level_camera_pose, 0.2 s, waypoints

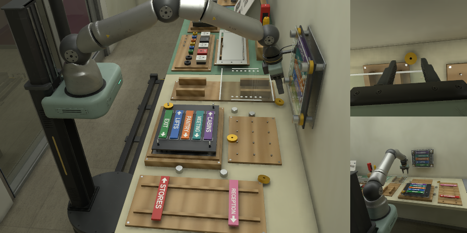R 355 711 1138, 30 95 3, -15 7 -99, 52. Base. Camera 786, -4 59 81, 100 7 0
R589678534530595503485507401052 B500500500

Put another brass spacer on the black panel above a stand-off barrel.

R590678534531595502485507401052
